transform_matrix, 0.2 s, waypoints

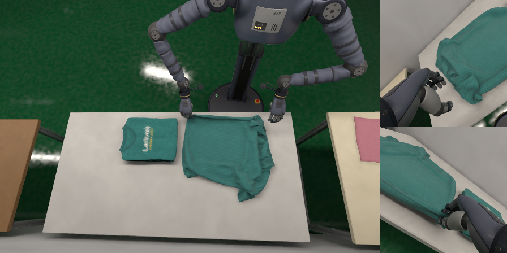R 404 -319 852, 12 11 -99, 97 20 14, 0, tips 16 45 125, 21 56 127, 3 49 126, -13 47 122, -28 48 109. L 355 151 933, 0 0 -100, -100 -6 0, 43, tips 15 -18 124, 21 -76 125, 4 -76 125, -13 -77 122, -27 -79 109. Base. Camera 909 -145 2107, -32 -12 -94, -19 98 -6
right matrix: -0.218 0.969 0.119 0.404 0.972 0.204 0.114 -0.319 0.087 0.140 -0.986 0.852; gripper: 0.000; thumb: 0.016 0.045 0.125; index: 0.021 0.056 0.127; middle: 0.003 0.049 0.126; ring: -0.013 0.047 0.122; little: -0.028 0.048 0.109
left matrix: 0.057 -0.998 -0.003 0.355 -0.998 -0.057 -0.002 0.151 0.002 0.003 -1.000 0.933; gripper: 0.043; thumb: 0.015 -0.018 0.124; index: 0.021 -0.076 0.125; middle: 0.004 -0.076 0.125; ring: -0.013 -0.077 0.122; little: -0.027 -0.079 0.109
base: 0.000 0.000 0.000

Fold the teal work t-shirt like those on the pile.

right matrix: -0.218 0.969 0.119 0.404 0.972 0.204 0.115 -0.318 0.087 0.140 -0.986 0.852; thumb: 0.021 0.083 0.102; index: 0.019 0.030 0.115; middle: 0.005 0.037 0.120
left matrix: 0.355 -0.935 0.001 0.350 -0.935 -0.355 -0.001 0.131 0.001 0.000 -1.000 0.864; gripper: 0.044; thumb: 0.015 -0.017 0.124; index: 0.021 -0.077 0.125; middle: 0.004 -0.077 0.125
